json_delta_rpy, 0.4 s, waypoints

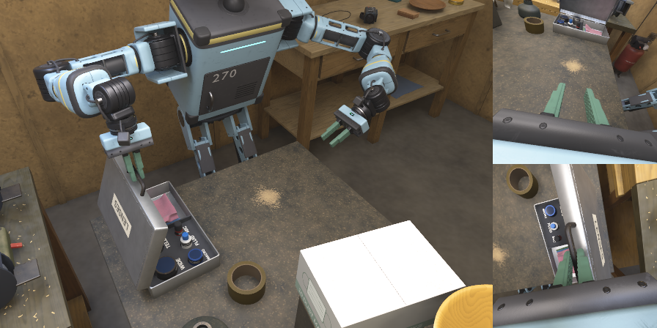R 458 -485 267, 24 -1 -97, 1 -100 1, 10. L 470 139 147, 0 -88 -47, -100 0 0, 34. Base. Camera 1237 -620 930, -66 38 -65, 50 86 0

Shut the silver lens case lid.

{"right": {"position": {"x": 2.9, "y": 45.3, "z": -20.0}, "rotation": {"roll": 0.5, "pitch": -0.2, "yaw": -0.6}, "grip": 0.06}, "left": {"position": {"x": 0.5, "y": 0.0, "z": -0.2}}, "base": {"forward": 0.0, "left": 1.0, "turn_left": 0.0}}
